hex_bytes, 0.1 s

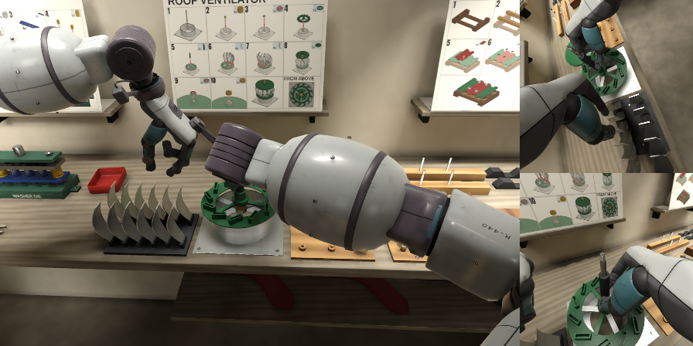R -57 445 648, -37 84 39, 71 -2 70, 7, tips 22 38 153, 24 75 154, 9 56 78. L -233 400 646, -45 89 3, -88 -44 -19, 11, tips 22 -36 153, 23 -80 155, 9 -54 92. Base. Camera 574, -2 55 84, 100 3 0

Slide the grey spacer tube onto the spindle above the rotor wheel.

7E98097EF800800800EF47FE7F280380080080080080080080972281E800800800F197FD7E3800800800800800800800800800800
